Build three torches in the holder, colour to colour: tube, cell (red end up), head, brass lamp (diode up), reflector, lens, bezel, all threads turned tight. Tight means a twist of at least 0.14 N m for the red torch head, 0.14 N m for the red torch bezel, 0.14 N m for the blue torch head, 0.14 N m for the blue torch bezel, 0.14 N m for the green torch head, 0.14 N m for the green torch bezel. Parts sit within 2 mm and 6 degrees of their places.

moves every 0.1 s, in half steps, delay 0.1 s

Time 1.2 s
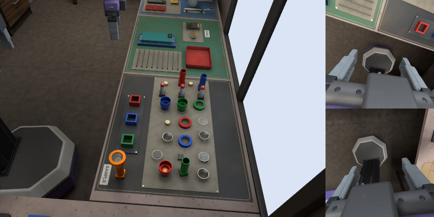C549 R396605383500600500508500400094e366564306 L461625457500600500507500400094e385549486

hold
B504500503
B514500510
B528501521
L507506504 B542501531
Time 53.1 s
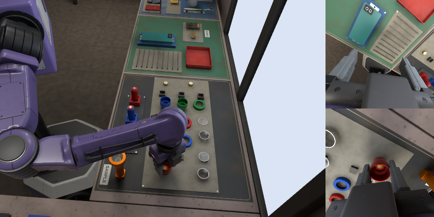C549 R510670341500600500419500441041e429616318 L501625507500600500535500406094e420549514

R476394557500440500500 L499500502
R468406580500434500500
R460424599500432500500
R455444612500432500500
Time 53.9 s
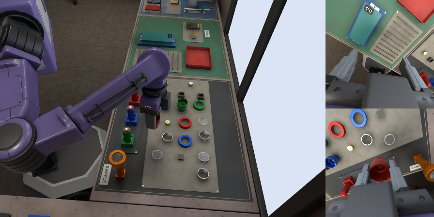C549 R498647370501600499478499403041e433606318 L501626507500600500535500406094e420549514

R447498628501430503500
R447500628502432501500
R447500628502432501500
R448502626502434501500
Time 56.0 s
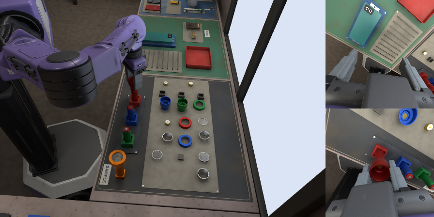C549 R480654415501600500559499419041e460578337 L501625507500600500535500406094e420549514

hold
hold
hold
R499500502500546500500
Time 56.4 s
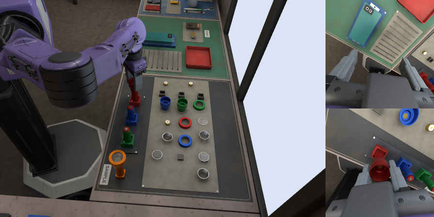C549 R480655415501600500559499419041e460578337 L501625507500600500535500406094e420549514

R499500502500592500500
R500500500502628501500
R500502500502640501500
R500502500503644499500
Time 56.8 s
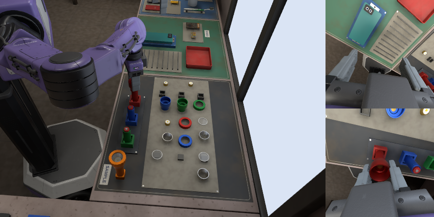C549 R480655415501600499524499403041e460579337 L501626507500600500535500406094e420549514

R500502500501646498500
R500500500500646500500
R500500500500646500500e502518496
R500500500500646500500
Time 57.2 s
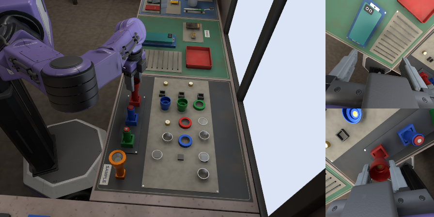C549 R480656415500600500445500417041e460580336 L501625507500600500535500406094e420549514

R500500500501646498500
R500500500501646498500
R500500500501646498500
R500500500501646498500
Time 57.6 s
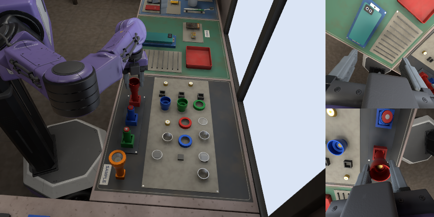C549 R480656415500600500401500484041e461583336 L501625507500600500535500406094e420549514

R500500500501648498500
R500500500501648498500
R500500500501646498500
R500500500501646498500
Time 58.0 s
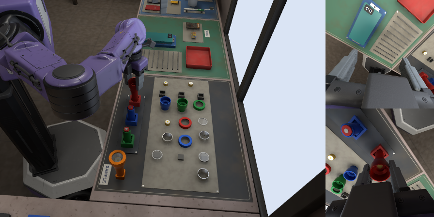C549 R480656415500600500422500563041e460585335 L501626507500600500535500406094e420549514

R501500498500646500500
R501500498500646500500
R501500498500646500500e502514501
R500500500498646499500
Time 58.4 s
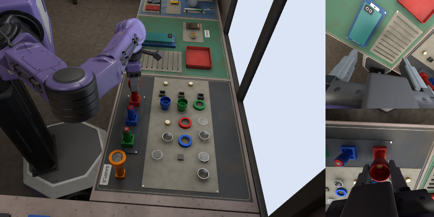C549 R480656415500600501494499600041e460586335 L501626507500600500535500406094e420549514

R500500500498646499500
R500500500500646500500
R500500500500646500500
R500500500500646500500
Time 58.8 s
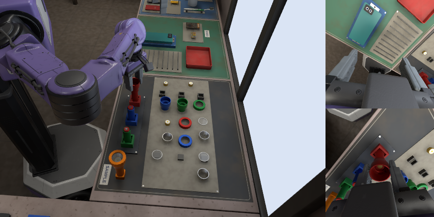C549 R480656415501600500569500572041e461588335 L501626507500600500535500406094e420549514

R500500500500646500500
R500500500501648498500
R500500500501640498500
R500500500501600498500
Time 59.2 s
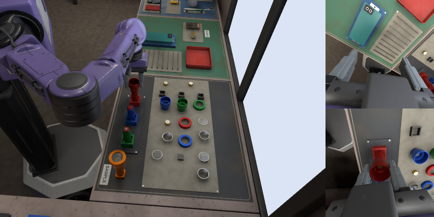C549 R480656415500600499600500497041e461589335 L501625507500600500535500406094e420549514

R500500500500556500500
hold
hold
hold
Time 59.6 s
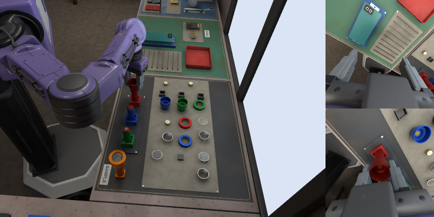C549 R480656415500600500589499455041e461590335 L501625507500600500535500406094e420549514

hold
R500500500500456500510
R500500500500412500508
R500500500500376500500e500502500
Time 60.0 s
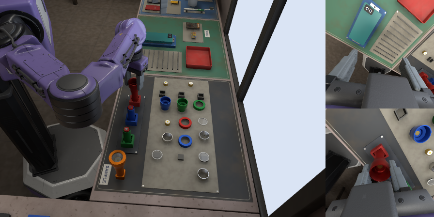C549 R480656415500600499591499458051e461590335 L501626507500600500535500406094e420549514

R500500500500366500500
R500500500500362500500
R500500500500362500500
R500500500500360500500
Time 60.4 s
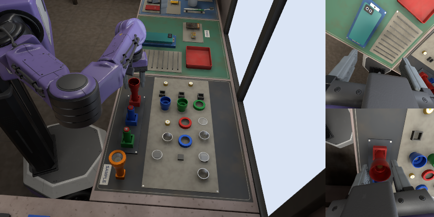C549 R480656415500600500596500529049e461590334 L501625507500600500535500406094e420548514

R500500500500360500500
R500500500500360500500
R500500500500360500500
R498498499498360499500
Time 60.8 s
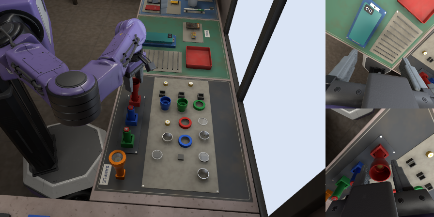C549 R480656415500600500547500588049e461588335 L501626507500600500535500406094e420548514

R500498500498360499500
R500498500500362500500
R500500500500362500500
R500500500500362500500
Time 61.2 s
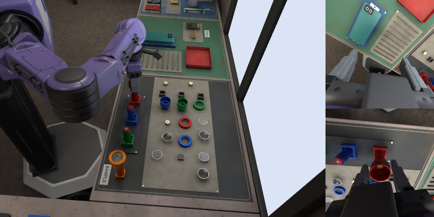C549 R480656415501600500470500595049e461586335 L501626507500600500535500406094e420548514

R500500500500360500500
R500500500500360500500
R500500500498360499500
R498500499498360499500e500494504
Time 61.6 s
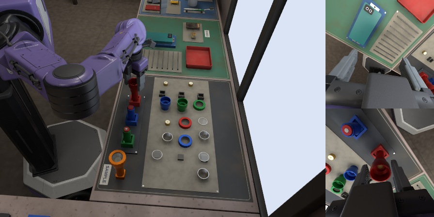C549 R480656415501600500416500554049e461584335 L501625507500600500535500406094e420548514

R500500500498360499500
R500500500499360502500
R500498500499362502500
R500498500499362502500
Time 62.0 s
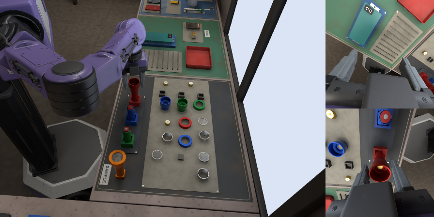C549 R480656415501600500405501468049e460583336 L501626507500600500535500406094e420549514

R500500500500362500500
R500500500500360500500
R499500502500360500500
R497500501498360499500e501492503
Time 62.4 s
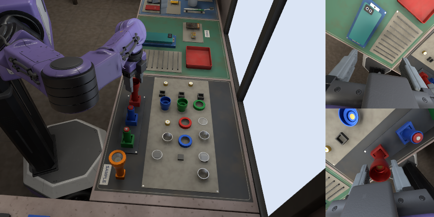C549 R480656415501600500456500410049e460580336 L501625507500600500535500406094e420549514

R500500500498360499500
R500500500498360499500
R500500500499368502500
R500500500499406502500
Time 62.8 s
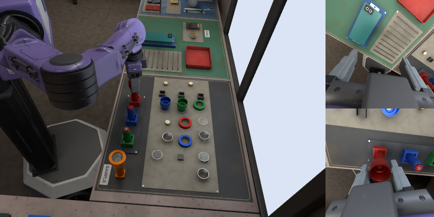C549 R480656415501600500533500406049e460579337 L501625507500600500535500406094e420548514

R500498500500448500500
R500500500500480500500
hold
hold
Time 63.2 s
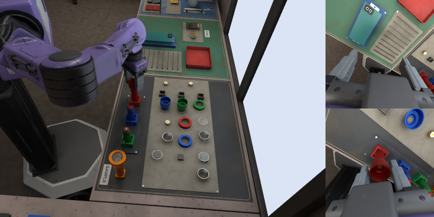C549 R480656415501600500569500427049e460577337 L501626507500600500535500406094e420548514

hold
R500500500500544500487
R500500500500588500500
R500500500500624500500
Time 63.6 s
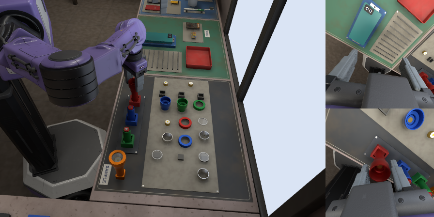C549 R480656415500600500566500425040e460577337 L501626507500600500535500406094e420548514

R500500500500636500500
R500500500500638500493e501520494
R500500500501640498504
R500500500501640498500
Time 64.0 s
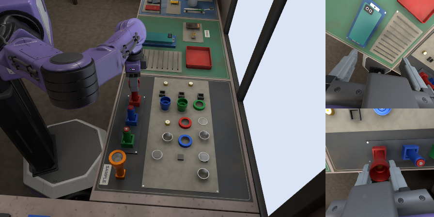C549 R480656415500600499500499400041e461579337 L501626507500600500535500406094e420548514

R500500500501640498500
R500500500501640498500
R500500500501640498500
R500500500501640498500
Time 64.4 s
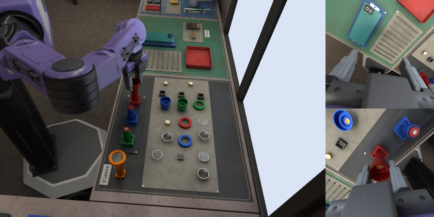C549 R480656415500600500428500430041e461582336 L501625507500600500535500406094e420549514

R500500500501638498500
R500500500501638498500
R500500500501638498500
R501500498500640500500
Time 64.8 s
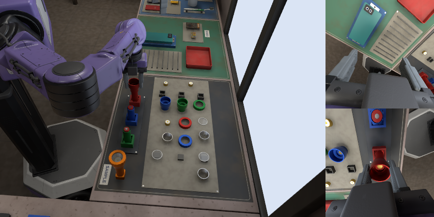C549 R480656415500600500400500502041e461583336 L501625507500600500535500406094e420549514

R501500498500640500500
R501500498500640500500
R500500500498640499500
R500500500498640499500e503514499
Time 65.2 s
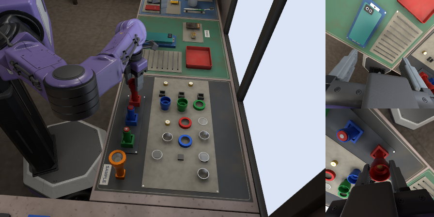C549 R480656415500600501431499572041e460585335 L501626507500600500535500406094e420549514

R500500500498640499500
R501500498498640499500
R501500498500640500500
R501500498500638500500
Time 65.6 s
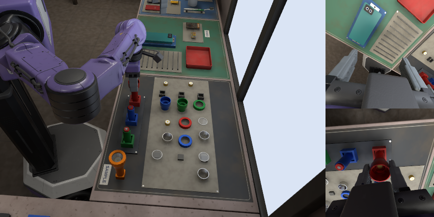C549 R480656415500600500504500600041e461587335 L501626507500600500535500406094e420549514

R500500500498638499500
R500500500498638499500
R500500500498640499500
R500500500500640500500
